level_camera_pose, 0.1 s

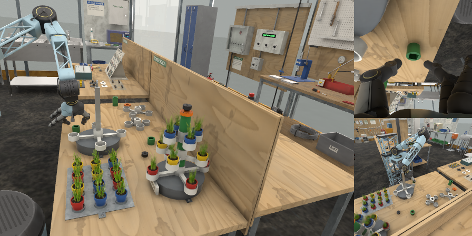R -529 583 1242, -14 86 48, -96 0 -28, 56, tips 0 -41 176, 30 125 157, 0 39 178, -30 125 157. Camera 1408, 4 37 93, 99 -10 0
R368646560486586548404500472056t500500500i500500500m500500500r500500500

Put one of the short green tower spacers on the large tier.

R368646560486586548404500472057i500501500r500501500
